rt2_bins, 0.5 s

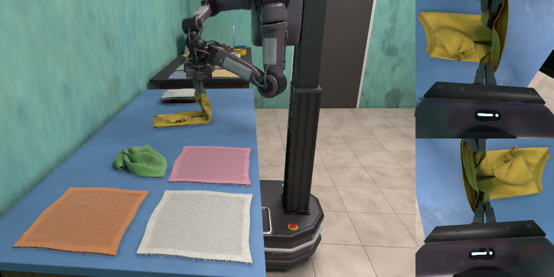R 393 -46 906, -2 14 -99, 97 23 1, 4. L 364 66 906, 4 -14 -99, -97 -23 0, 3. Base. Camera 173 1416 1285, 11 -91 -41, -99 -10 -4

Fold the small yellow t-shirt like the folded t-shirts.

0 128 129 128 128 128 128 255 128 129 128 128 128 128 255 156 134 128
